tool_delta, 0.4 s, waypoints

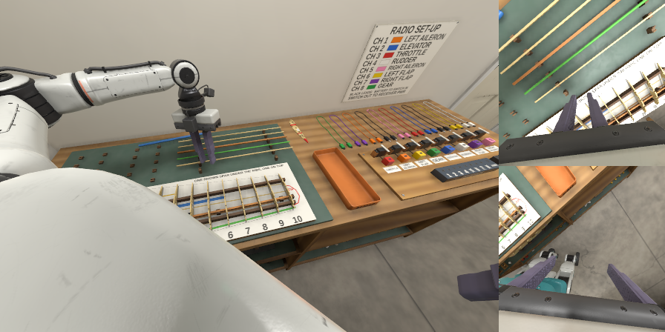R 313 234 -18, 0 100 0, 83 0 -56, 128. L -143 412 394, 7 98 -19, 96 -12 -25, 26. Base. Head 34 49. Camera 502, 0 75 66, 100 0 0

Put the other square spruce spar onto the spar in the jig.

R500500500 L572535500509504550500 B500500500
